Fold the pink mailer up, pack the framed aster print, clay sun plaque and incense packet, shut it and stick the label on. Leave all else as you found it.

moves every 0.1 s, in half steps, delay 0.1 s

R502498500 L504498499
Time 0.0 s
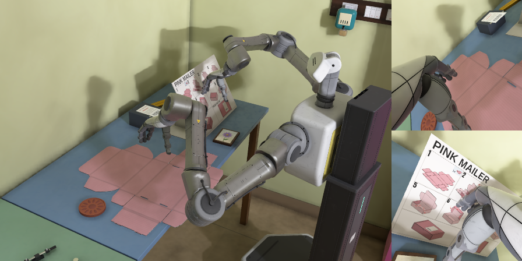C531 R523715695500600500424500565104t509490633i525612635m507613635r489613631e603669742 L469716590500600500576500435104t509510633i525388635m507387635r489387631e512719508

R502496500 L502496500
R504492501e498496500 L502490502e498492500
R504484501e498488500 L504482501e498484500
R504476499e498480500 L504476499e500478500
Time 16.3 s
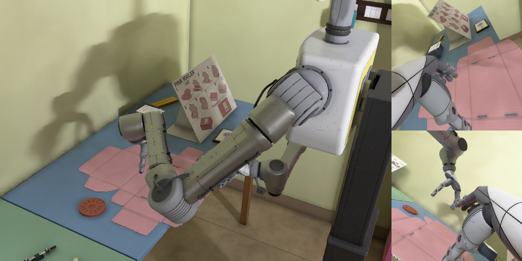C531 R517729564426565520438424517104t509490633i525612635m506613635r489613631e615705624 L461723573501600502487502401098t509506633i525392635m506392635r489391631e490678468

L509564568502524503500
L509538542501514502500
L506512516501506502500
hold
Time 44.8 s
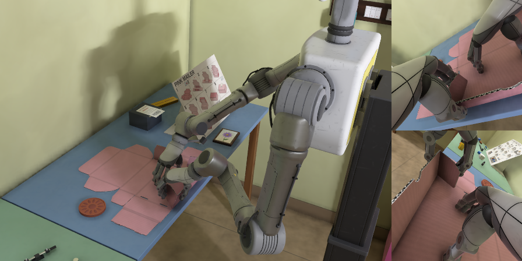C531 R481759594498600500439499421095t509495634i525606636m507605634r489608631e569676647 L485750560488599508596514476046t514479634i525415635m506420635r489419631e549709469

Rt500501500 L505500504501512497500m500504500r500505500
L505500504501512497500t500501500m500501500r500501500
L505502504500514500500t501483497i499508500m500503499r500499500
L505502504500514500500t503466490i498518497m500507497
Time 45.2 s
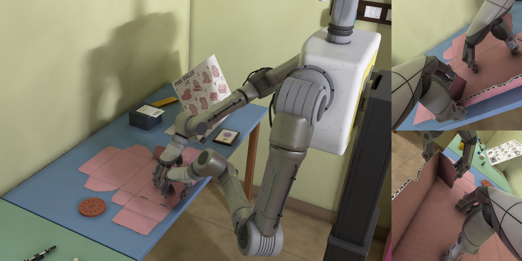C531 R481759594498600500439499421095t509494634i525606636m507605634r489608631e569676647 L487750561490599509593513466044t514480634i525415635m506425635r489425631e547709466

L506502501502510499500t503466489i498519497m500508497e486494486
L506500501502508499500t502467485i499520494m500508497
L506500501501508502500t499481492
L506498501501506502500t499480491i499516494m500510498r500503500
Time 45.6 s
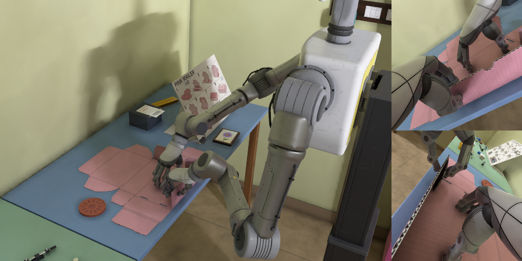C531 R481759594498600500439499420095t509494634i525606636m507605634r489608631e569676647 L489750562491599510590513459004t519453628i523433632m506433632r489423631e544708463

L507498500501506502500t499480491i499517494m500511498r500507500
Ri500501500 Lt499479490i499518494m500512497r500509500
Lt499476488i499519493m499512496r500508500
Lt499475488m499512496r500506500
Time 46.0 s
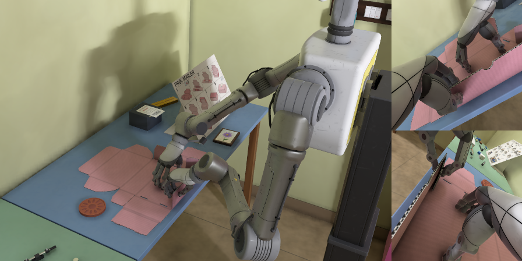C531 R481759593498600500439499420095t509494634i525606636m507605634r489608631e569676647 L489750561489599511588515455002t518453629i524434633m507436633r489430631e544707461

Lt498476489i498517494
Lt498478490i497515495
Lt496481492i498513496m500510496
L501504504t498489496i499507498m500506498
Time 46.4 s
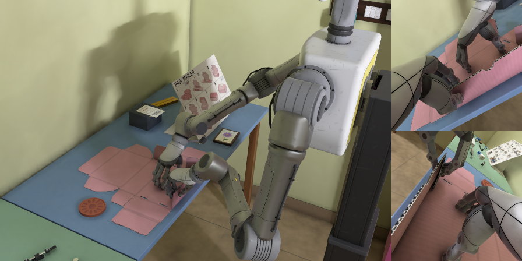C531 R481759594498600500439499421095t509494634i525606636m507605634r489608631e569676647 L489750561489599511588515455002t518454631i524435634m506437634r489436631e544707461

Lt500499499i501501499m500501499
L501504504i501500500m499500500
L499504506t500499500i501499500m500499500r500499500
L498502504
L497500502t500498499r500498500
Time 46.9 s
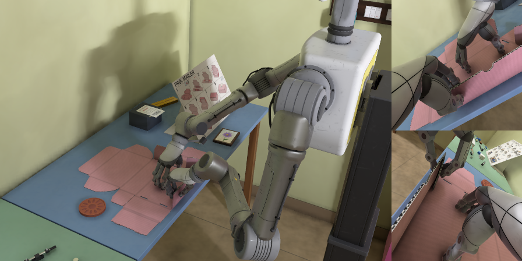C531 R481759594498600500439499421095t509494634i525606636m507605634r489608631e569676647 L489750562489599511588514455006t518457631i525434634m506436634r489436631e544707461

L496500501t500500499i500497500m500497500r500496500
L496500501t499508500i500492500m500493500r500493500
L496482501t498512502i500489501m500493501r500492500
L497446502t498514502i500490501m500495501
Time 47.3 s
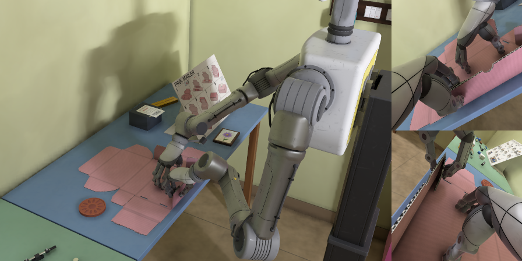C531 R481759594498600500439499421095t509495634i525606636m507605634r489608631e569676647 L489750562489599511588514455013t517460631i525429634m506432634r489431631e544707462

L492420498499496496500t498513502i499491501m500496501r500496500
L477418491499490491500t498513500i500494500m500493500r500495500e469496518
L459438486498484487500t498510500i500494500m500491500r500492500e462496526
L446466483495478482500i500493500m500490500r500490500e465498533
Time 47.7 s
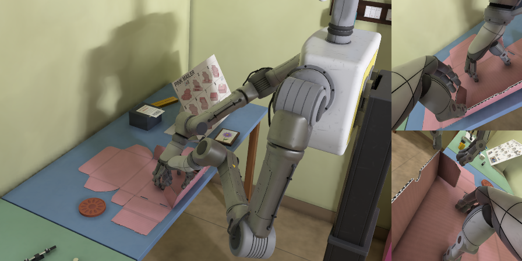C531 R481759594498600500439499421095t509495634i525606636m507605634r489608631e569676647 L487735561492599511590512458041t514478634i525417635m506425635r489424631e540707463

L438484479496472479500i500496500r500493500e465496538
L435492478496472479500i500499500
L435496478496472479500t500499500i500502500
L439498481496472479500t500499500
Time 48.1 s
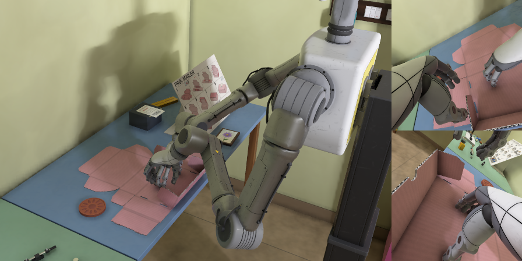C531 R481759594498600500439499421095t509495634i525606636m507605634r489608631e569676647 L475730557505600508597497476055t513484634i525411635m506415635r489414631e533706470

L442502486496472479500i500503500
L443508490497472481500
L446514498497472481500
L449520503496472479500
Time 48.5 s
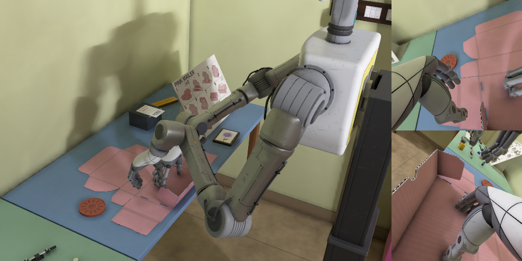C531 R481759594498600500439499421095t509495634i525606636m507605634r489608631e569676647 L463731554520598508598480497052t513483634i525414635m506415635r489414631e526704480

L450522504494474480500
L451524506495474482500
L452524508497472481500e457476541
L454524507497472481500e446468531
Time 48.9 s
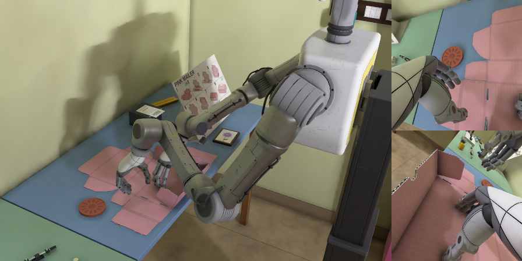C531 R481759594498600500439499421095t509495634i525606636m507605634r489608631e569676647 L453736555534594511592465518052t513483634i525415635m506415635r489414631e518701491

L452524503497472481500e445464529
L450526504497474481500e452462539
L451526506497474481500e452460544
L454524507497472481500e447452540
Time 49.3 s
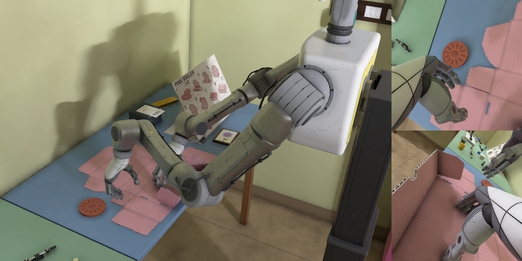C531 R481759594498600500439499421095t509495634i525606636m507605634r489608631e569676647 L443741556546587517579451537052t513483634i525415635m506415635r489414631e507693499

L463520503497478485500e454456528
L481508501498488494500e476476514
L494502499
hold
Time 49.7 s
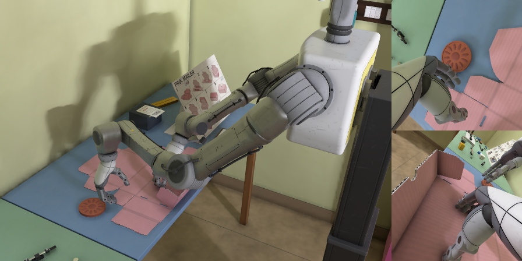C531 R481759594498600500439499421095t509494634i525606636m507605634r489608631e569676647 L436745558553582523567444549052t513483634i525415635m506415635r489414631e498685505

hold
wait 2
L500502500
hold
hold
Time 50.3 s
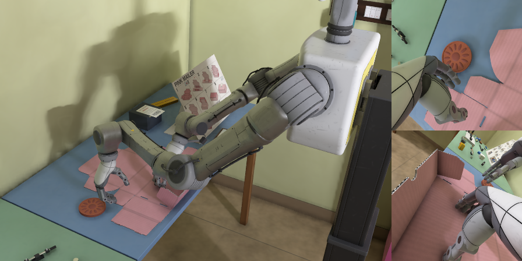C531 R481759594498600500439499421095t509494634i525606636m507605634r489608631e569676647 L436745558552582523567444549052t513483634i525415635m506415635r489414631e498685505

L511514495
L521526491
L519528489
L514524493
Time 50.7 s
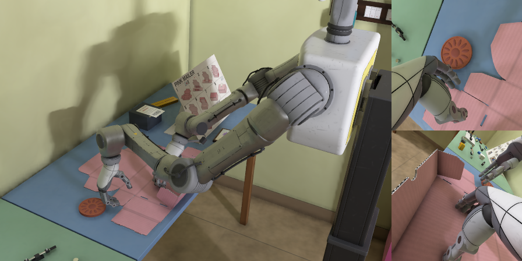C531 R481759594498600500439499421095t509494634i525606636m507605634r489608631e569676647 L439748557552582523567444549052t513483634i525415635m506415635r489414631e500687503

L509522496
L503522498
L500520500
L501518502
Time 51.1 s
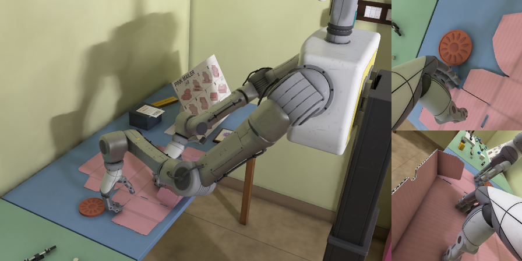C531 R481759594498600500439499421095t509494634i525606636m507605634r489608631e569676647 L441753556552582523567444549052t513483634i525415635m506415635r489414631e502689503

L503512505
L505504511
L508504516
L508502516i500498501
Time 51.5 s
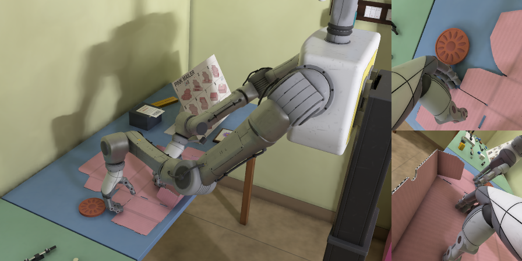C531 R481759594498600500439499421095t509494634i525606636m507605634r489608631e569676647 L441754558552583523567444549051t513483634i525416635m506416635r489414631e503689504

L507494510
L506488508e493496493
L503480508i502502500e487494487
L503474508i502505500e488494489
